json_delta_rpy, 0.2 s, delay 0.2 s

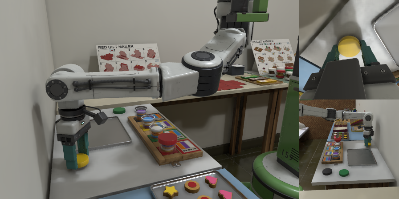R 896 194 23, 0 1 -100, -38 -92 -1, 57. Base. Camera 811 800 372, -19 -94 -30, -98 20 -1

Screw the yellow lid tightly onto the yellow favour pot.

{"arm": {"position": {"x": -32.8, "y": -23.4, "z": 10.3}, "rotation": {"roll": -0.2, "pitch": -0.2, "yaw": 17.2}, "grip": 0.59}}
